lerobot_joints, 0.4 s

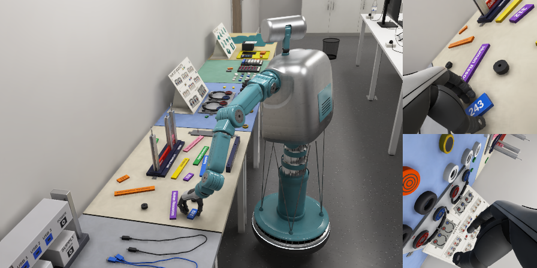R joints 0 68 -8 100 -38 15 20, 549 -413 133, 93 -17 -32, 17 98 -1, 27, tips 15 17 124, 15 76 125, 7 44 74. L joints 14 88 -116 41 71 63 60, 119 775 19, 1 0 -100, -98 -22 -1, 38, tips 15 -21 124, 21 -74 125, 4 -73 125. Torso joints 265. Base. Camera -656 1661 1005, 55 -69 -47, -80 -59 -6
{"right_j1.pos": -0.3, "right_j2.pos": 67.8, "right_j3.pos": -7.7, "right_j4.pos": 100.4, "right_j5.pos": -37.8, "right_j6.pos": 15.3, "right_j7.pos": 19.7, "right_grip.pos": 28, "right_thumb_x.pos": 15.5, "right_thumb_y.pos": 17.4, "right_thumb_z.pos": 124.3, "right_index_x.pos": 15.1, "right_index_y.pos": 75.5, "right_index_z.pos": 125.4, "right_middle_x.pos": 6.5, "right_middle_y.pos": 43.9, "right_middle_z.pos": 74.3, "left_j1.pos": 14.0, "left_j2.pos": 88.3, "left_j3.pos": -115.8, "left_j4.pos": 40.6, "left_j5.pos": 70.8, "left_j6.pos": 62.8, "left_j7.pos": 60.5, "left_grip.pos": 39, "left_thumb_x.pos": 14.7, "left_thumb_y.pos": -20.7, "left_thumb_z.pos": 124.5, "left_index_x.pos": 21.5, "left_index_y.pos": -73.6, "left_index_z.pos": 125.4, "left_middle_x.pos": 4.5, "left_middle_y.pos": -73.1, "left_middle_z.pos": 125.1, "t1.pos": 265.4, "forward.pos": 0.0, "left.pos": 0.0, "turn_left.pos": 0.0}

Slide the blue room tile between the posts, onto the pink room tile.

{"right_j1.pos": -0.3, "right_j2.pos": 67.8, "right_j3.pos": -7.7, "right_j4.pos": 100.5, "right_j5.pos": -37.8, "right_j6.pos": 15.3, "right_j7.pos": 19.7, "right_grip.pos": 28, "right_thumb_x.pos": 15.9, "right_thumb_y.pos": 18.0, "right_thumb_z.pos": 124.2, "right_index_x.pos": 16.0, "right_index_y.pos": 76.0, "right_index_z.pos": 125.4, "right_middle_x.pos": 6.5, "right_middle_y.pos": 43.9, "right_middle_z.pos": 74.4, "left_j1.pos": 13.6, "left_j2.pos": 87.3, "left_j3.pos": -116.0, "left_j4.pos": 39.5, "left_j5.pos": 71.3, "left_j6.pos": 62.6, "left_j7.pos": 60.6, "left_grip.pos": 35, "left_thumb_x.pos": 14.8, "left_thumb_y.pos": -24.1, "left_thumb_z.pos": 124.4, "left_index_x.pos": 21.5, "left_index_y.pos": -70.6, "left_index_z.pos": 125.4, "left_middle_x.pos": 4.5, "left_middle_y.pos": -71.1, "left_middle_z.pos": 125.1, "t1.pos": 265.4, "forward.pos": 0.0, "left.pos": 0.2, "turn_left.pos": 0.0}
